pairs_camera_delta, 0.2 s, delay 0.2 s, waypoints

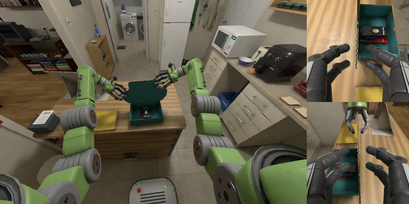R 23 -129 689, -90 36 24, -12 -73 67, 31, tips 19 -23 147, 18 23 147, -18 24 147, -18 -24 147. L -210 -51 733, 67 44 60, 12 73 -67, 30, tips 18 22 147, 18 -23 147, -18 -24 146, -18 23 147. Base. Head -6 48. Camera 1548, 0 -66 -75

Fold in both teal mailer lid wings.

R: position x=+0 y=-1 z=+0 rotation rx=+0.2 ry=+0.2 rz=-0.1 grip=-15 thumb thumb_x=+0 thumb_y=+8 thumb_z=+0 index index_x=+0 index_y=-8 index_z=+0 middle middle_x=+0 middle_y=-8 middle_z=+0 ring ring_x=+0 ring_y=+8 ring_z=+0 | L: position x=+0 y=+0 z=-1 rotation rx=+0.0 ry=+0.1 rz=+0.3 grip=-16 thumb thumb_x=+0 thumb_y=-10 thumb_z=+0 index index_x=+0 index_y=+8 index_z=+0 middle middle_x=+0 middle_y=+7 middle_z=+0 ring ring_x=+0 ring_y=-8 ring_z=+0 | base forward=+0 left=+1 turn_left=+0.0 | head pan=-0.1 tilt=+0.0
